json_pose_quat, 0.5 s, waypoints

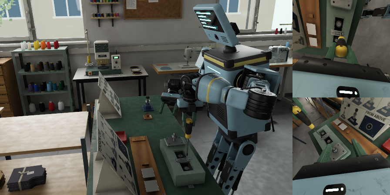R 391 61 1069, 42 73 -54, 87 -50 1, 64. L 344 283 1101, 1 0 -100, -100 7 -1, 33. Base. Camera 711 1286 1619, -15 -93 -34, -99 17 -2
{"right": {"position": [0.391, 0.061, 1.069], "rotation": [0.237, -0.758, -0.442, -0.416], "gripper": 0.064}, "left": {"position": [0.344, 0.283, 1.101], "rotation": [0.003, -0.683, 0.730, -0.001], "gripper": 0.033}, "base": [0.000, 0.000, 0.000]}

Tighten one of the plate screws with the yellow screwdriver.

{"right": {"rotation": [0.237, -0.758, -0.442, -0.417]}, "left": {"position": [0.338, 0.294, 1.095], "rotation": [0.003, -0.741, 0.672, -0.001], "gripper": 0.020}}
